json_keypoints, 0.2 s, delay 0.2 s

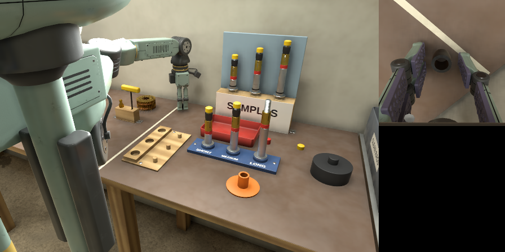R 886 120 783, 0 0 -100, 77 64 0, 42. Base. Camera -61 -374 1236, 80 38 -47, 43 -90 -1
{"arm": {"points": [885.6, 120.2, 903.2, 861.8, 100.4, 783.2, 909.3, 140.1, 783.2]}, "base": [0.0, 0.0, 0.000]}

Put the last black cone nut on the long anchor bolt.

{"arm": {"points": [885.5, 120.2, 903.2, 877.1, 113.3, 783.2, 893.9, 127.3, 783.2]}, "base": [-0.2, -0.1, 0.000]}
